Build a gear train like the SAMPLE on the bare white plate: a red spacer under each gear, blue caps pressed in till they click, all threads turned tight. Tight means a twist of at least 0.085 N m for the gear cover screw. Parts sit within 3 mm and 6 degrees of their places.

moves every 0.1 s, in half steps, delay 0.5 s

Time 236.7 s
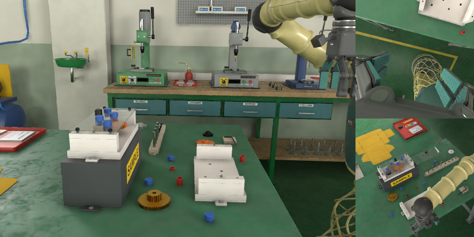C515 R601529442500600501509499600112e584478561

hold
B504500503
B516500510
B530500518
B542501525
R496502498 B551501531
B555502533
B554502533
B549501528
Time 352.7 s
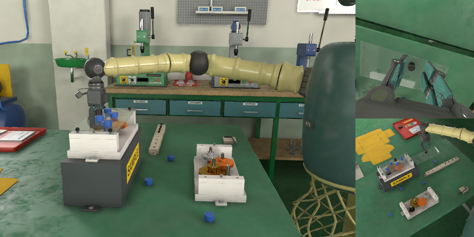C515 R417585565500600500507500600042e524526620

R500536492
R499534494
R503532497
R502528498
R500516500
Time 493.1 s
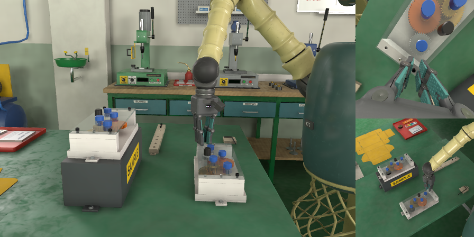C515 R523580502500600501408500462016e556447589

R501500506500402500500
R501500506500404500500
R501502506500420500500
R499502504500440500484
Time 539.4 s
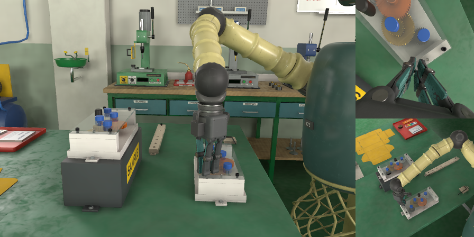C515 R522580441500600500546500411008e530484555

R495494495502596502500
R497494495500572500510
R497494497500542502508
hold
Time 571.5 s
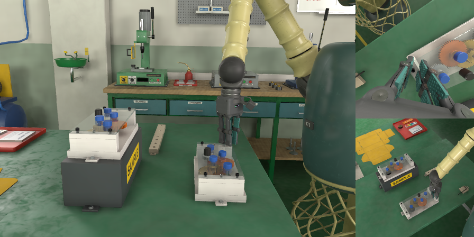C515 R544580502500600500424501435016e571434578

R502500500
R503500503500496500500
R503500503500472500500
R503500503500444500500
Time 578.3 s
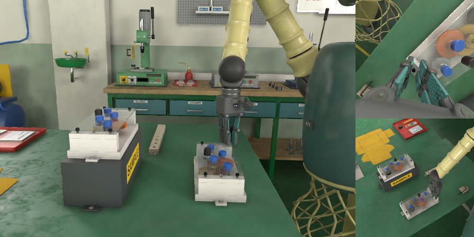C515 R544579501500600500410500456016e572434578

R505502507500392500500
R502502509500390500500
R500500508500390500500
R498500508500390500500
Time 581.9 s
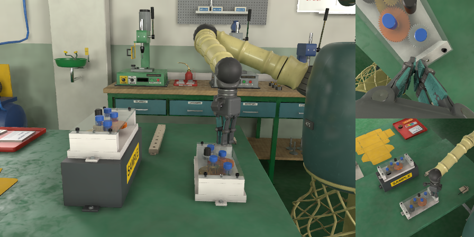C515 R541580502500600500451500587008e531496619

R503498507502600500500
R505498507502602500500e516466493
R507498506502602500500
R507498506500600500500
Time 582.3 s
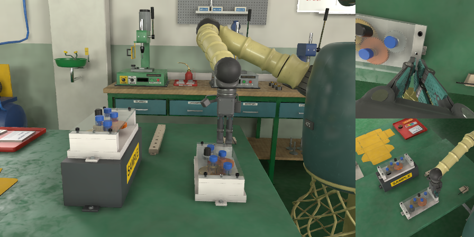C515 R541580504500600500526500596008e534489619

R507498504500600498500
R508498502502600498500
R508498500502602498500
R508496500502604500500
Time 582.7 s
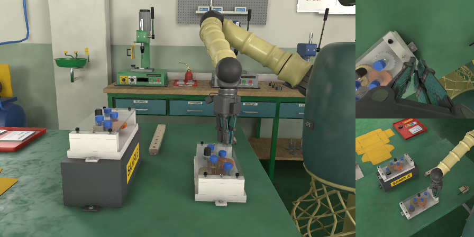C515 R542580505500600500587500550008e538481618

R509496498502606500500
R507496495502606500500
R505496495502606500500
R506496493500608500500
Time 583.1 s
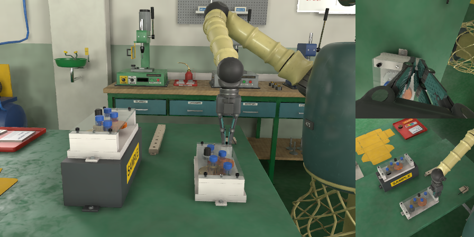C515 R544580505500600500594500465008e544470613

R504496493500610500500
R502496492502610500500
R500496492502612500500e555434430
R497496493502612500500e559436427
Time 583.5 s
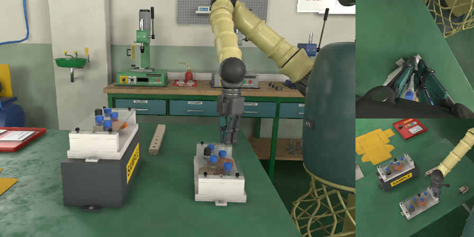C515 R545580504500600500548500412008e548460607

R497496493500602500500
R497496495502580500500
R498496498502554502510
R500496498502524502508
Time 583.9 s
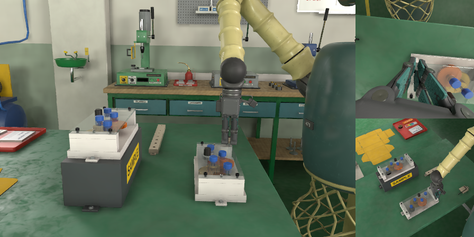C515 R545580503500600500466500406008e557448596

R500496500
R498500500500500500500
R500500500
hold
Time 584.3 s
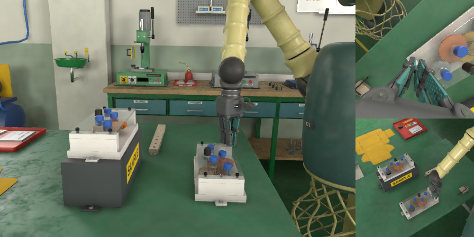C515 R545580501500600500412501453014e569436580

hold
hold
R502500500500474500500
R504500501500444500500
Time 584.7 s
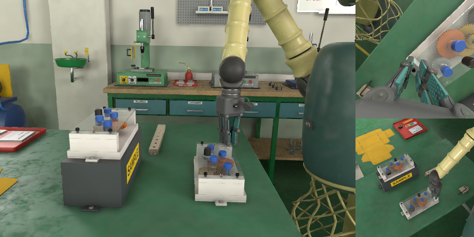C515 R544580501500600501411500455016e570435579

R505502505500418500500
R505502507500400500500
R503502507500392500500
R502500509500390500500
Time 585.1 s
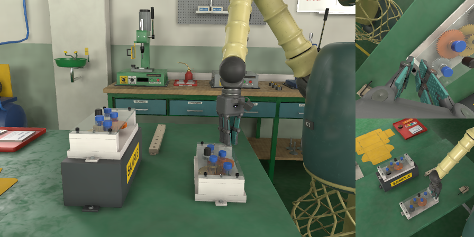C515 R545580501500600501412500452016e570435580

R500500508500388500500
R498500508500390500500
R496502507500392498500
R497502505500394498500
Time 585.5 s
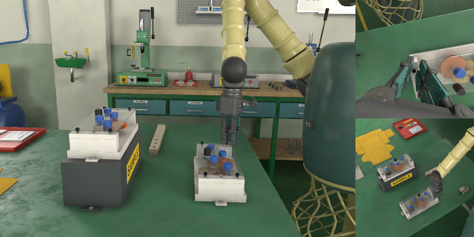C515 R546580502500600501461501408016e561443591

R495502505498394500500
R493500503498394500500
R493500503500396500500
R494502501500400500500
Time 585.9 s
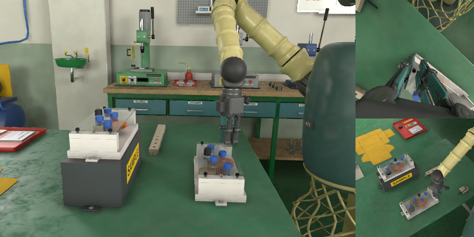C515 R545580505500600501553501415016e549460607

R492502498500400500500
R492500498500400500500
R493500496500400500500
R495500495500398500500
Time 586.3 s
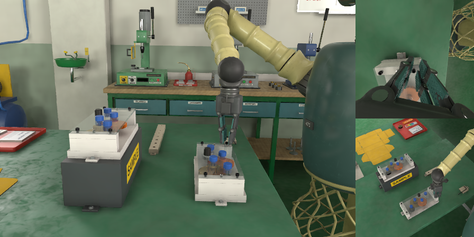C515 R544580506500600500598500480016e542472615

R495502493500398500500
R495502493498400500500
R497500493498400500500
R500500492500400500500
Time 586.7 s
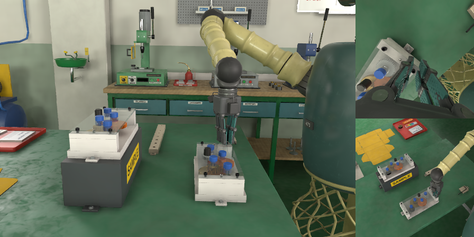C515 R542580505500600501584499554016e538482618

R500500490500400502500
R502502490500398500500
R504500493500396500500e485534503
R505500495500408500500e485536501
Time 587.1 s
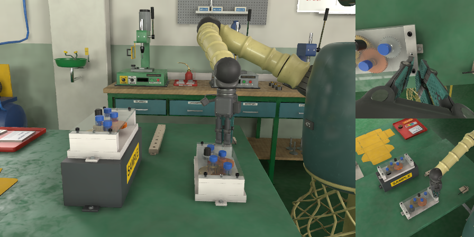C515 R541580504501600500522500598016e534490619

R505502497500426500484
R503500497500454500500
hold
hold
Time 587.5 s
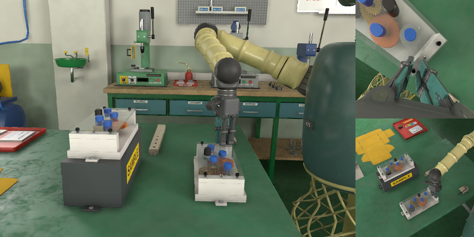C515 R541580502500600501455500589016e532494619

hold
R498500500500518500500
R498500502500544500500
R495500503500572500500
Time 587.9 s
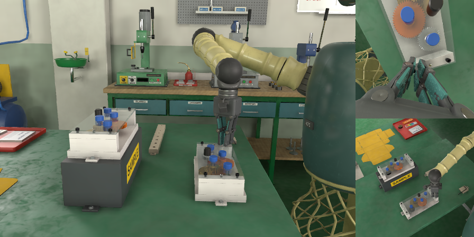C515 R542580502500600501419500559008e530500619

R495500505500594500500
R496498507502602500500
R496498507502602500500
R498498508502600500500
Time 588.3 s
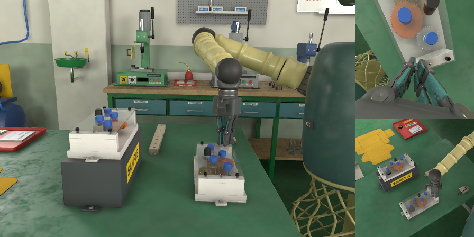C515 R542580502501600500430500571008e530499619

R500498508502602500500e515468499
R502498509502602500500e515466497
R502498509502600500500e518462494
R505498507502600500500e518460492
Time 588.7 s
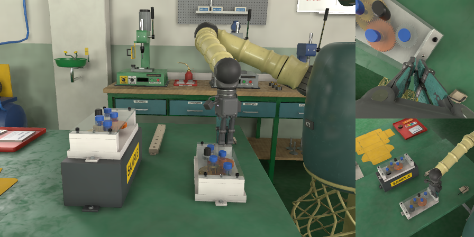C515 R541580503501600500488500599008e532494619

R505498505502602500500
R507498506502602500500
R507498504502602500500
R508498502502600500500
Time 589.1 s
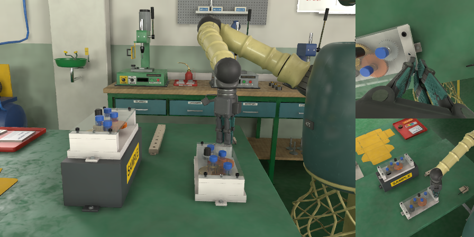C515 R542580504501600500561500579008e535487619

R508498502502602498500
R508496500502604498500
R509496498502606500500
R507496497502606500500
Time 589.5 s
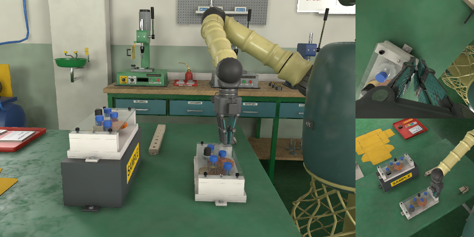C515 R543580505500600500599500514008e539478617

R505496495500606500500
R506496493500608500500
R504496493502610500500
R502496492502612500500
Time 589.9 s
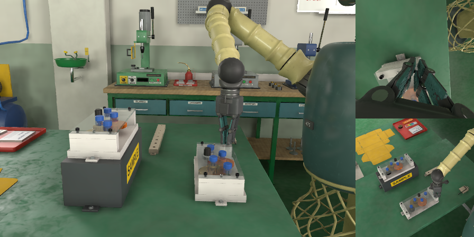C515 R545580505500600500580500439008e544467611

R500496492502612500500
R499496494500610500500
R497496493500600500500
R497496495502582500500
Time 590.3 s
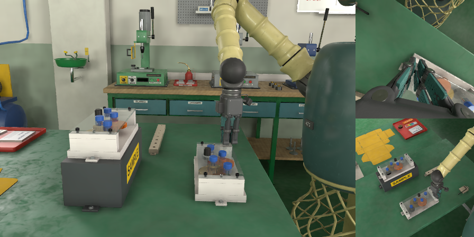C515 R545580503500600500509500400008e551455603

R498496498502554500510
R500496498502524502508
hold
R500498500500500500500
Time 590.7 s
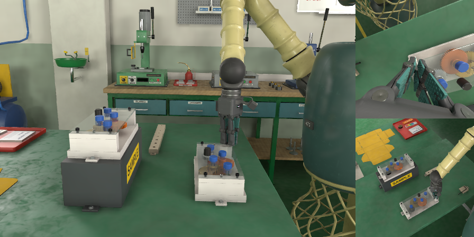C515 R545581502501600500431500427008e561443590

hold
hold
hold
hold
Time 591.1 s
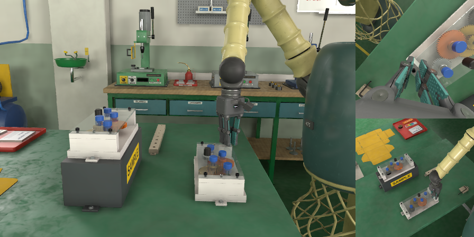C515 R545580501500600501411500454016e568436581

R502500500500474500500
R503500503500444500500
R505502505500418500500
R506502508500398500500
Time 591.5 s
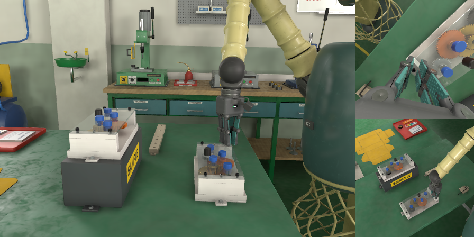C515 R545580501500600500411500454016e568436581

R505500507500392500500
R500500508500390500500
R500502508500390500500
R498502508498390500500
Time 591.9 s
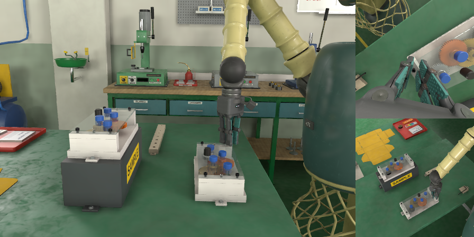C515 R545580502500600501428501431016e565439585

R497502505500392500500
R497502505500394500500
R495500505500394500500
R493500505500396500500
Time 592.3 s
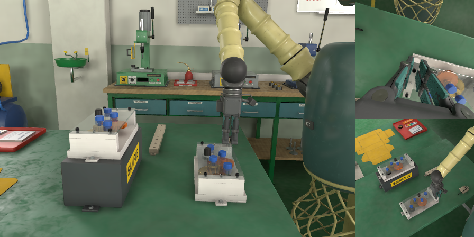C515 R546580504500600501514501401016e552455602

R493500503500398500500
R494502501500398500500
R492502498500398500500
R492500498500400500500
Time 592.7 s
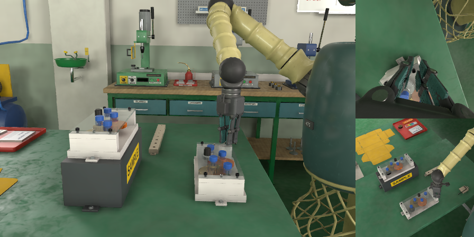C515 R545580505500600501576500435016e546465610

R493500496500400500500
R495500495500400500500
R495502493500400500500
R495502493500400500500
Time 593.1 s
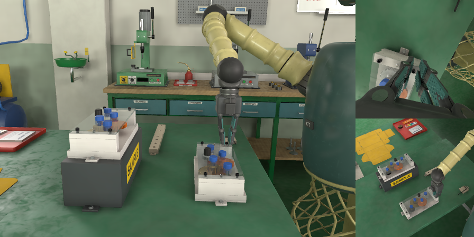C515 R543580506500600501600500509016e541475616

R497500493500400500500e483540504
R500500492500400500500
R500502490500398500500
R502500490500398500500
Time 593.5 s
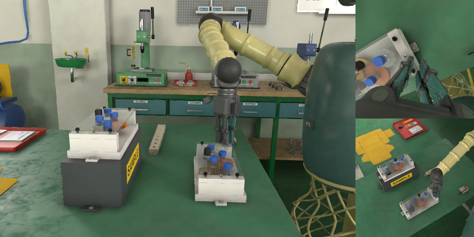C515 R542580505500600501565500576016e537484618

R504500491500396500500
R505500495500408500500
R505502497500428500484e491526504
R503500497500456500500
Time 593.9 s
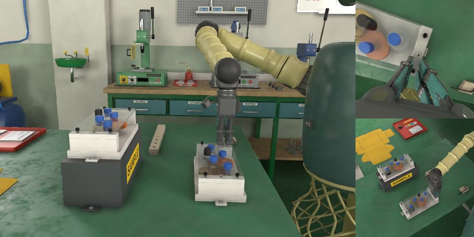C515 R541580503500600501493499600016e533492619

R500500498500484500500
hold
hold
R498500500500518500500
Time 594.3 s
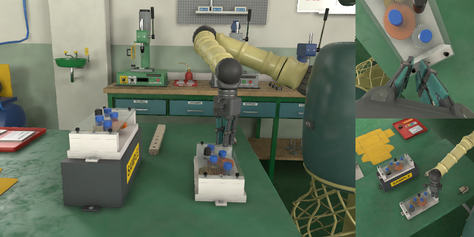C515 R542580502500600501428499570016e530498619

R498500502500544500500
R495500503500572500500
R495500505500594500500
R496500507502604500500
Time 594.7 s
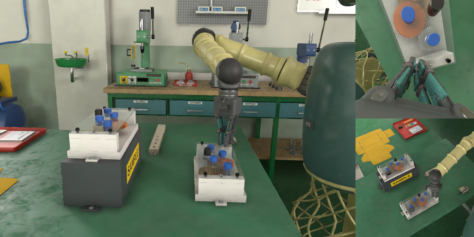C515 R542580502500600501420500559008e530500619

R496500507502606500500e512470501
R498500508502604500500e512472501
R500500508502604500500
R502498509502604500500
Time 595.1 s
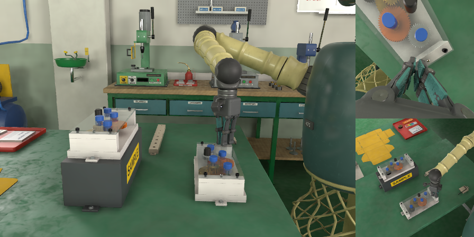C515 R541580502500600500459500591008e531496619

R503498507502604500500
R505498507502602500500
R505498505502600500500
R507498506502602500500
